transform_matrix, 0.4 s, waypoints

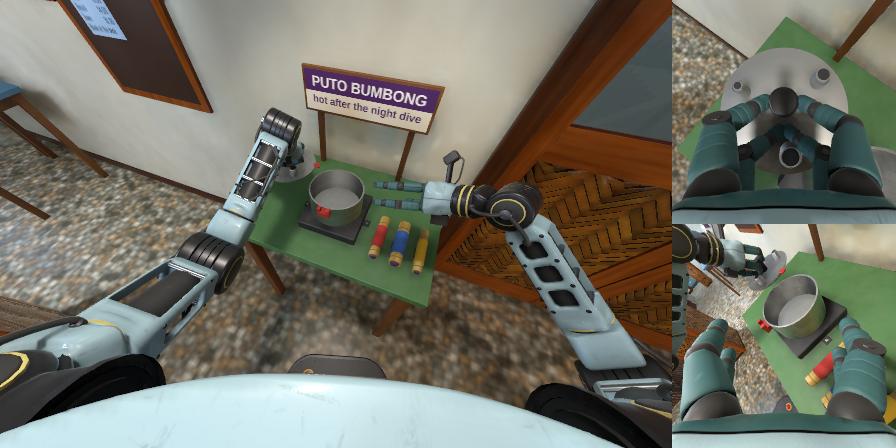R 492 -116 240, 53 70 -48, 49 -71 -50, 112, tips 19 -66 131, 19 66 131, -19 66 131, -19 -66 131. L 686 186 173, 56 18 -81, 31 -95 0, 22, tips 18 19 130, 19 -20 131, -19 -4 130, -19 5 130. Camera 126 4 628, 57 3 -82, 6 -100 0
right matrix: 0.693 0.492 0.527 0.492 -0.026 -0.713 0.700 -0.116 0.720 -0.499 -0.482 0.240; gripper: 0.112; thumb: 0.019 -0.066 0.131; index: 0.019 0.066 0.131; middle: -0.019 0.066 0.131; ring: -0.019 -0.066 0.131
left matrix: 0.768 0.305 0.563 0.686 0.244 -0.952 0.183 0.186 0.592 -0.003 -0.806 0.173; gripper: 0.022; thumb: 0.018 0.019 0.130; index: 0.019 -0.020 0.131; middle: -0.019 -0.004 0.130; ring: -0.019 0.005 0.130

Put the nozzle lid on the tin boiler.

right matrix: 0.693 0.492 0.527 0.492 -0.026 -0.714 0.700 -0.116 0.721 -0.498 -0.482 0.240
left matrix: 0.793 -0.186 0.580 0.684 -0.150 -0.982 -0.111 0.142 0.591 0.001 -0.807 0.220; gripper: 0.008; thumb: 0.018 -0.006 0.118; index: 0.019 0.021 0.106; middle: -0.019 0.030 0.103; ring: -0.019 -0.030 0.102
